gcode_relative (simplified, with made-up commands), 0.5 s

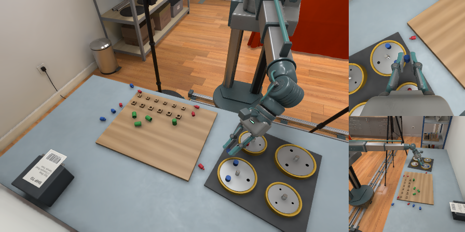R 1001 86 78, 57 -42 -70, -59 -81 0, 14. Base. Camera 1369 97 633, -58 -32 -75, -41 91 -7

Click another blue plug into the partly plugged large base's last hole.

G91 G1 X40.0 Y65.8 Z-10.0 A-12.3 B-15.4 C-1.2 S0.0
